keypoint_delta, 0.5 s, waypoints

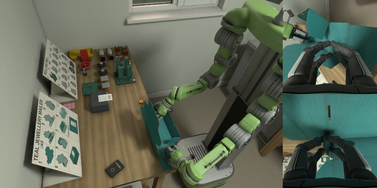R 93 1000 729, -58 79 -18, 26 -2 -96, 0, tips 18 -16 143, 18 -3 141, -18 4 145, -18 -8 146. L 190 992 511, -27 61 74, 10 79 -61, 0, tips 18 8 146, 18 -5 146, -18 0 144, -18 15 145. Base. Camera 1893, 3 72 69, 100 -4 0

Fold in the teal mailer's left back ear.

R500507500501500499501499499t500512494i500488494m500472481r500533478 L443512451514502503511502502t500498499i500499501m500496502r500495502 B500500500
